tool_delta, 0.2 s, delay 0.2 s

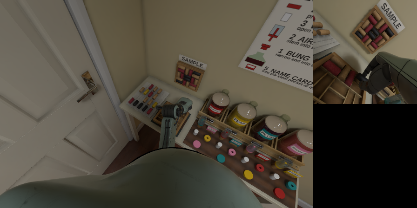R 177 752 473, 25 97 8, 54 -21 82, 7, tips 19 38 149, 21 74 150, 8 54 76, -14 51 68. Base. Head 21 55. Camera 802, 0 82 57, 100 0 0

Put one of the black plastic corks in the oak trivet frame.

R501498505500499500493t500504499i500496499m500499505r500499503 B500500500
